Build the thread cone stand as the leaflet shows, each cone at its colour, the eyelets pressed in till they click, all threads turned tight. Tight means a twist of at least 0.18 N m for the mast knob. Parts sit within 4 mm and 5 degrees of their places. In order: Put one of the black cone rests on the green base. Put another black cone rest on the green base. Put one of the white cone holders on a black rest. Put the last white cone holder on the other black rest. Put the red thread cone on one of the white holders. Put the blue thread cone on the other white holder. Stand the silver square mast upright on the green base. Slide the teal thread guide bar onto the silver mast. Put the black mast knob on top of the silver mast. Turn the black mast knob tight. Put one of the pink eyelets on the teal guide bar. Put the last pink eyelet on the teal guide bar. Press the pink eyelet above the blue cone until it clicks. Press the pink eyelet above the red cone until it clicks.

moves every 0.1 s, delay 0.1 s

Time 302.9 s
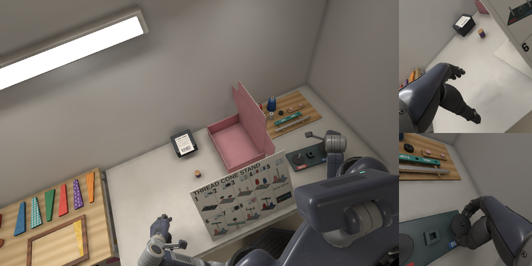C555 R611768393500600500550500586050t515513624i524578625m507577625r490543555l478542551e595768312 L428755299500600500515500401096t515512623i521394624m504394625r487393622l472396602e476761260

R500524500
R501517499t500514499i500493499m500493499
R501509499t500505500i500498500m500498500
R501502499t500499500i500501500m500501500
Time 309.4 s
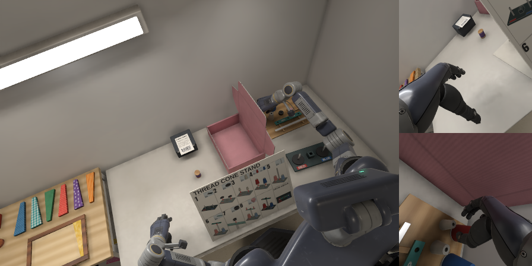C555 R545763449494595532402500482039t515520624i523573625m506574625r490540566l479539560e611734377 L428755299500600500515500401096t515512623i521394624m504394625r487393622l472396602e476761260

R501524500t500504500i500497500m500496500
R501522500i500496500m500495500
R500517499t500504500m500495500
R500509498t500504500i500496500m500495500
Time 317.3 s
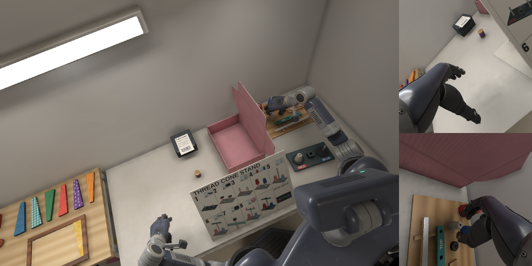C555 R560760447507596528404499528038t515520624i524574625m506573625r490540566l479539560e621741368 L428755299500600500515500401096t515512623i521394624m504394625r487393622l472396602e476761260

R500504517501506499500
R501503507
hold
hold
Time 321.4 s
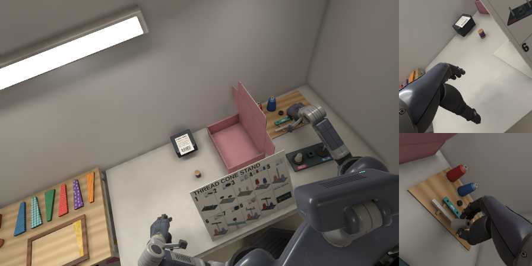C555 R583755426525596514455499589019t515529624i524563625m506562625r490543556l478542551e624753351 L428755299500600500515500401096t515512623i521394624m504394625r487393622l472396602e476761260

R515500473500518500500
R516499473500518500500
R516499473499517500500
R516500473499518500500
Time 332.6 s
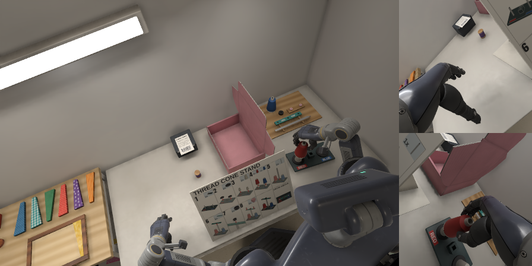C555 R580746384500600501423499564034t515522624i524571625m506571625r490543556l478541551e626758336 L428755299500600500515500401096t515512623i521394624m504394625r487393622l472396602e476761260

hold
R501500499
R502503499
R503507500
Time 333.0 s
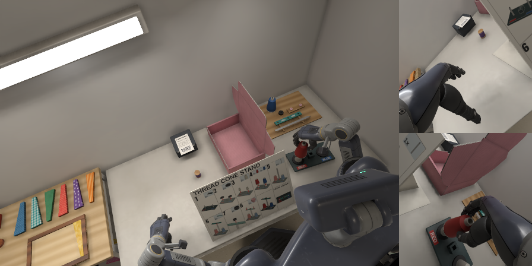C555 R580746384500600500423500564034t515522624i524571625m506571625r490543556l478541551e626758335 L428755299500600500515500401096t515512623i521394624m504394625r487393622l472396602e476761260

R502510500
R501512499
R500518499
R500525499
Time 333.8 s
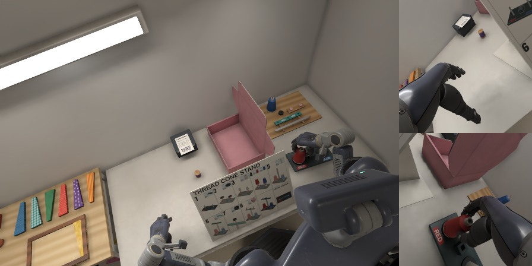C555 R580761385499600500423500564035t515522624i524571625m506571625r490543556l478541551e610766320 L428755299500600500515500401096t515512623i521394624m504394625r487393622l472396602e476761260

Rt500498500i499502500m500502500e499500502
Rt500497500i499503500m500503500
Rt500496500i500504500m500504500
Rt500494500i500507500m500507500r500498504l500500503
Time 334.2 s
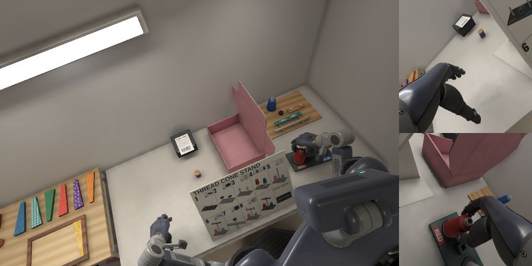C555 R580762385500600500423500564041t515519624i523574626m506574626r490543556l478541551e608767320 L428755299500600500515500401096t515512623i521394624m504394625r487393622l472396602e476761260

Ri500505500r500499503l500499503
Rr500498507l501498506
Rr500499504l500499503
Rr500500504l500500503
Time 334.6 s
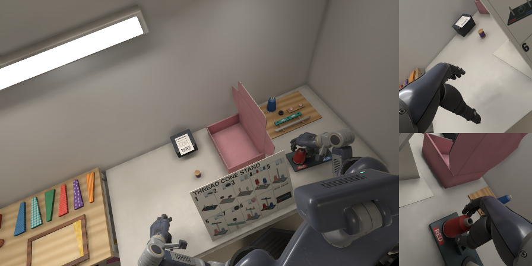C555 R580762385500600500423500564052t515514624i524580626m506580626r490541562l478540556e608767320 L428755299500600500515500401096t515512623i521394624m504394625r487393622l472396602e476761260

Rr500500502l500500502
Rr500500502
Rr500500502
Rr500500502l501500501
Rr500499501
Rr500499501
Rl500499501
R501495499e500495500 L501495499e500495500
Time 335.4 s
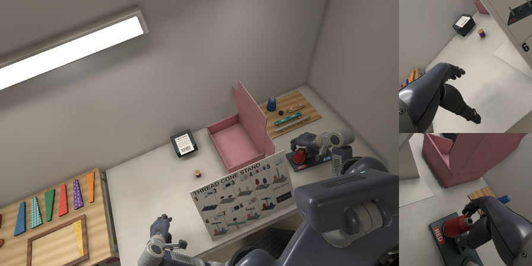C555 R580762385500600500423500564052t515513624i524580626m506580626r490540566l479539559e608767320 L428755299500600500515500401096t515512623i521394624m504394625r487393622l472396602e476761260

R501488499e500487500 L501488499e500488500
R501481499e502481501 L500480499e499481500
R500475499e507478504 L500475499e497478501
R500474499e508478505 L501474499e497478502
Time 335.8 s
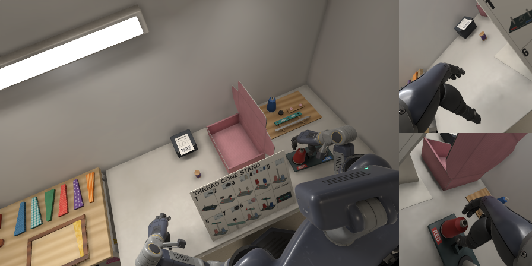C555 R580755385500600500423500564052t515513624i524580626m506580626r490540566l479539560e608762320 L428748298500600500515500401096t515512623i521394624m504394625r487393622l472396602e475756260

R501478499e503479502 L501478499e499479501
R501480499e500480501 L501480499e500480500
R500481499e500480501 L501481499e500480500
R500482499e499481500 L500481499e501481500
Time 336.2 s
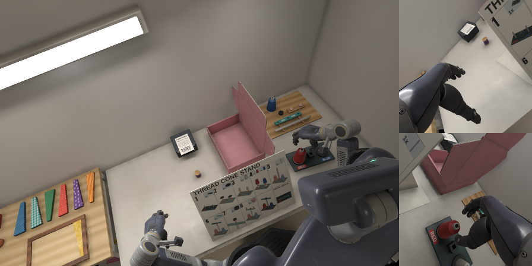C555 R580745385500600500423500564052t515513624i524580626m506580626r490540566l479539560e610753322 L428739299500600500515500401096t515512623i521394624m504394625r487393622l472396602e474747260

R501482499e499481500 L500482499e501481500
R501484499e495481498 L501485500e503482499
R501491499e491486496 L501491499e505487498
Re494494498
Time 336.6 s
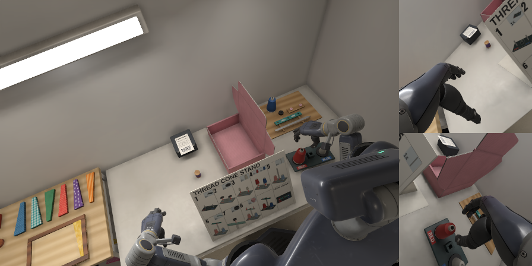C555 R580738384500600500423500564052t515513624i524580626m506580626r490540566l479539560e609745321 L428732299500600500515500401096t515512623i521394624m504394625r487393622l472396602e475739260

hold
R500500500
hold
hold
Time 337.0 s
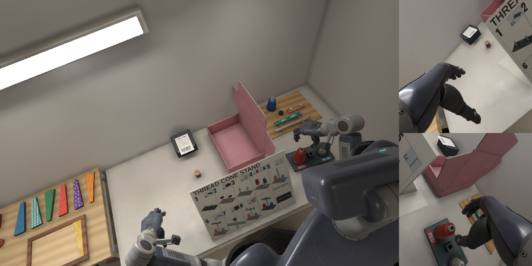C555 R580738385500600500423500564052t515513624i524580626m506580626r490540566l479539560e608744320 L428732298500600500515500401096t515512623i521394624m504394625r487393622l472396602e476738260

B500500493
B500500477
R501499499 L501499500 B500500460
B500500450
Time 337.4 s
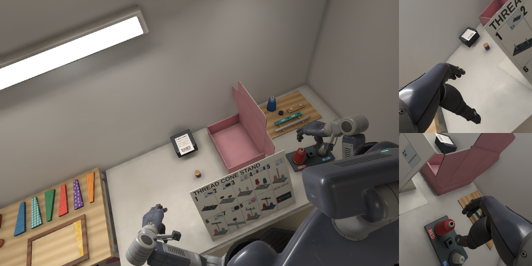C555 R587738383500600500428500569052t515513624i524580626m506580626r490540566l479539560e611744317 L430732307500600500509500400096t515512623i521394624m504394625r487393622l472396602e475738265

B500500452
B500500463
B500500481
hold
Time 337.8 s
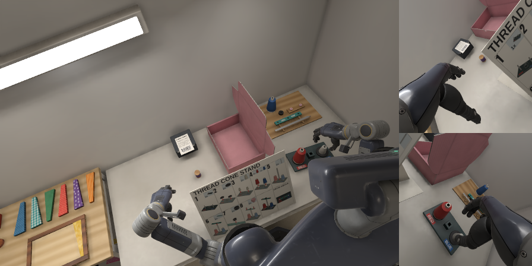C555 R600738380500600500435500576052t515513624i524580626m506580626r490540566l479539560e615744312 L435731322500600500498500400096t515512623i521394624m504394625r487393622l472396602e475737274

hold
hold
hold
hold
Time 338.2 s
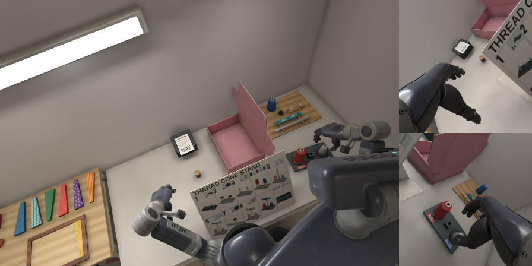C555 R600738380500600500435500576052t515513624i524580626m506580626r490540566l479539560e616744311 L435731321500600500498500400096t515512623i521394624m504394625r487393622l472396602e475737275

R499495505500501500500t500498500i500502500m500502500
R496491512500502500500
R491496525500504500500
R485503538500506500500
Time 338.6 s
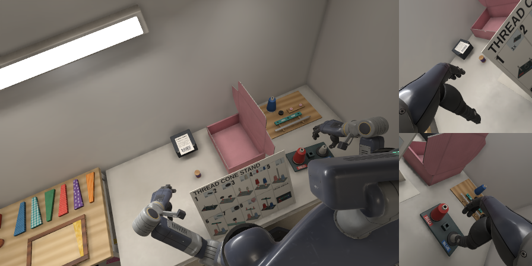C555 R598736384500600500437500578055t515512624i524581626m506582626r490540566l479539560e620743315 L435731321500600500498500400096t515512623i521394624m504394625r487393622l472396602e475737275

R482507546500508500500
R481508550501509500500
R481508550501509500500e512487535
R481507550501509500500e509485536
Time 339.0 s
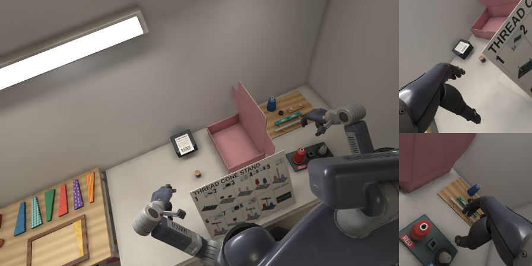C555 R590739404500600499447501585055t515512624i524582626m506582626r490540566l479539560e628738328 L435731322500600500498500400096t515512623i521394624m504394625r487393622l472396602e475738275

R481507550501508500500e503484537
R481508550501508501500e498484536
R482508550501509501500e494484536
R481508549501509500500e489482536
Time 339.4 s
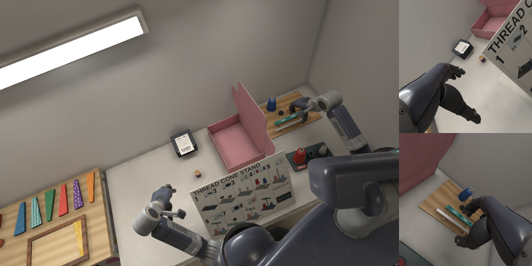C555 R579743429500600499459501591055t515512624i524582626m506582626r490540566l479539560e629729349 L435731322500600500498500400096t515512623i521394624m504394625r487393622l472396602e475738275

R481508549502509500500e485480535
R481508550502509500500e482479535
R482508550501508500500e478477535
R482508549501508500500e473474534
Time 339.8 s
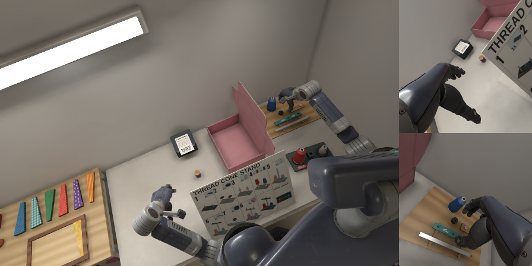C555 R571747448500600499470500595055t515512624i524582626m506582626r490540566l479539560e623722360 L435732322500600500498500400096t515512623i521394624m504394625r487393622l472396602e475738275

R482507547501508500500
R484507543501508500500
R489507532501506500500
R494508520501504500500
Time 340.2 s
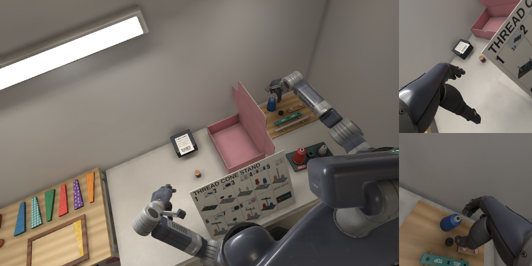C555 R562750468500600499481501598055t515512624i524582626m506582626r490540566l479539560e607707375 L435732322500600500498500400096t515512623i521394624m504394625r487393622l472396602e475738275

R498505509
hold
hold
hold
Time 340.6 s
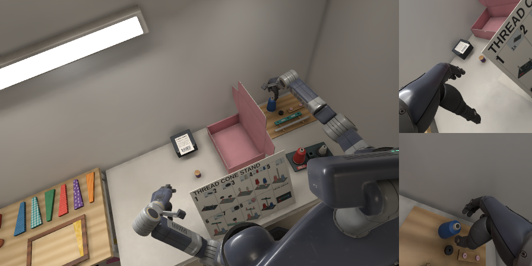C555 R562751471500600500483500599055t515512624i524582626m506582626r490540566l479539560e605706377 L435731321500600500498500400096t515512623i521394624m504394625r487393622l472396602e475738275

R501507499
R500515498
R500522497
R500524497t500505500i500496500m500495500
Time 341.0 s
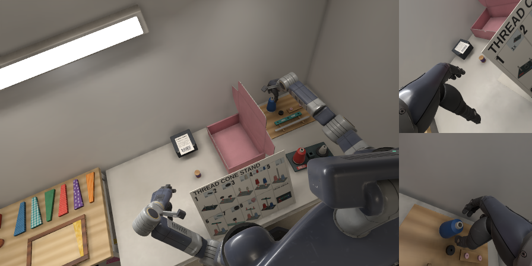C555 R562756471500600500483500599055t515512624i524582626m506582626r490540566l479539560e604707376 L435731322500600500498500400096t515512623i521394624m504394625r487393622l472396602e475738275

R500522498i500495500
R501517499501500499500t500505500i500495500m500495500
R501509499t500504500i500495500m500494500
R500503498500500500500t500504500i500495500m500494500
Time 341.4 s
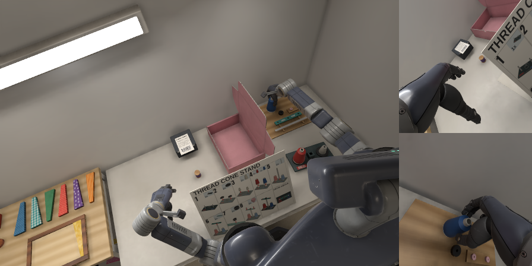C555 R562765471501600500483500599045t515516624i524577626m506577626r490540566l479539560e602709375 L435731322500600500498500400096t515512623i521394624m504394625r487393622l472396602e475738275

Rt500504500i500494500m500494500
Rt500504500i500494500m500494500
Rt500499500i500494500m500499500
Rt501505499i500498499m500498499r500500499l500500499
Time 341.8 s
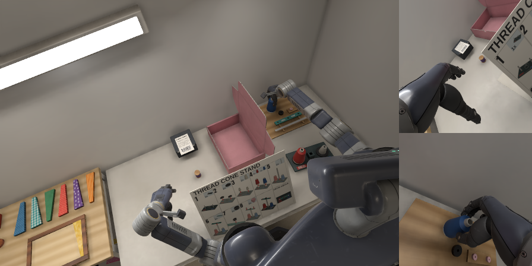C555 R562765471500600500483500598037t515519625i524571626m506571626r490540566l479539560e602709375 L435731322500600500498500400096t515512623i521394624m504394625r487393622l472396602e475738275

R501499499t501512498i499497499m500496498r500500497l501500498
Rt501515498i499496499m500494498l501500497
Rt501513498i499495499r500500497
Rt501513497i499492498m500493498r500500497l501500497
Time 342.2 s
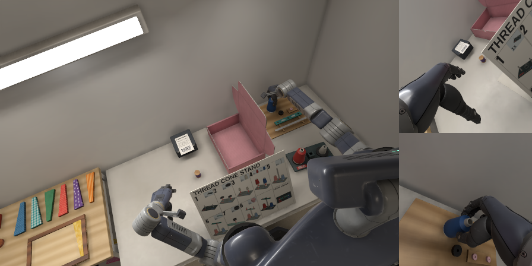C555 R562765471500600500483500599035t515521624i524571626m506570625r490540563l479539557e602709375 L435731322500600500498500400096t515512623i521394624m504394625r487393622l472396602e475738275

R501497499t501513497m500492498r500500497
R501490499t501514497r500500497l501501498
R500479498r500500497l500500498
R501466497t501515497l500500498
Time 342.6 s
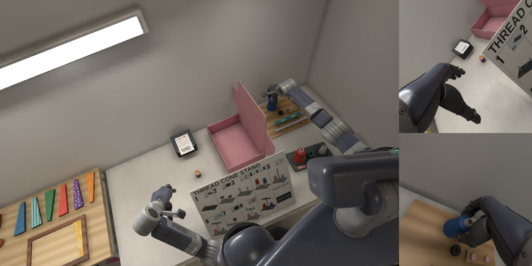C555 R562763471500600500483500599035t515520624i523570625m506570625r490540560l480539555e602709375 L435731322500600500498500400096t515512623i521394624m504394625r487393622l472396602e475738275

R504457494r500501497l500500498e512492504
R511459483500502500500e522501497
R519469469500504500500e528513488
R525484459500505500500r499501499l500501499
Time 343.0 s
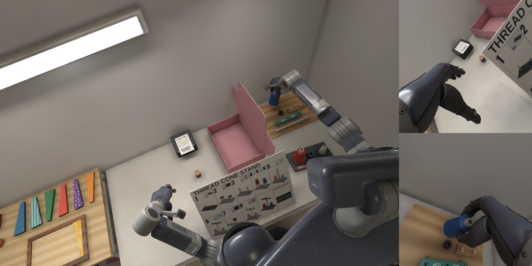C555 R566745464501600501486499599035t515520624i523570625m506570625r491541557l479539552e613710373 L435732322500600500498500400096t515512623i521394624m504394625r487393622l472396602e475738275

R527494455499506500500
R528500453499506500500
R528501453499506500500r500502499l500501499
R528501452499506500500e517525465
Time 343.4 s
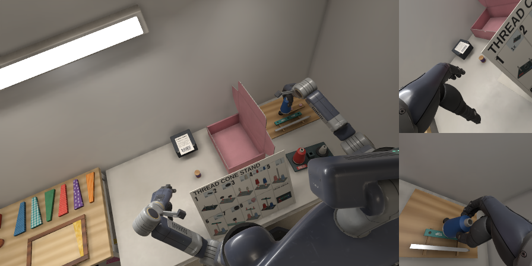C555 R577744447500600501493499600035t515520624i523570625m506570625r490541557l479540551e621720363 L435731321500600500498500400096t515512623i521394624m504394625r487393622l472396602e475737275

R528501452499506500500e514523464
R529501452499506500500e508522461
R529501453499506500500e503521459
R528501453499505500500e498521458
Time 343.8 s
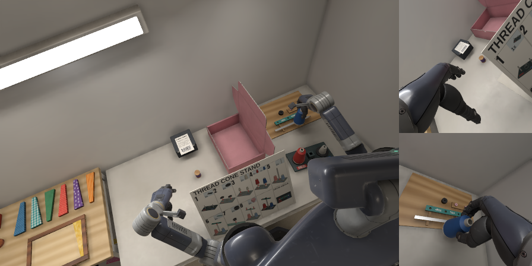C555 R591744425500600501504499600035t515520624i523570625m506570625r490543556l478541551e627733342 L435731322500600500498500400096t515512623i521394624m504394625r487393622l472396602e475737275

R528501453499505500500e492520457
R528501453499506500500e485518456
R528501453499506500500
R526500456499505500500
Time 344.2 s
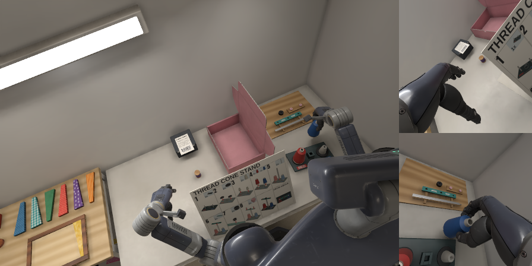C555 R602744408500600501511499599035t515520624i523570625m506570625r490543556l478541551e624740327 L435731322500600500498500400096t515512623i521394624m504394625r487393622l472396602e475738275

R522501462499504500500
R515505474499503499500
R509508485499502499500
R505506493
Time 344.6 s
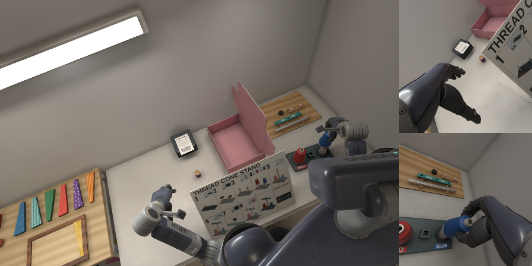C555 R610745394500600501517499599035t515520624i524570625m506570625r490543556l478541551e610744311 L435731321500600500498500400096t515512623i521394624m504394625r487393622l472396602e475738275

hold
hold
hold
R500504498499500500500
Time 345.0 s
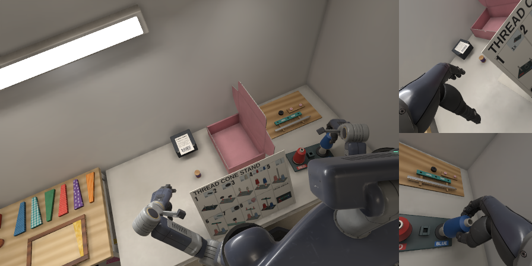C555 R611746393500600500517500598035t515520624i524570625m506570625r490543556l478541551e606745308 L435731322500600500498500400096t515512623i521394624m504394625r487393622l472396602e475738275

R500509498
R500511498
R500512499
R501519499
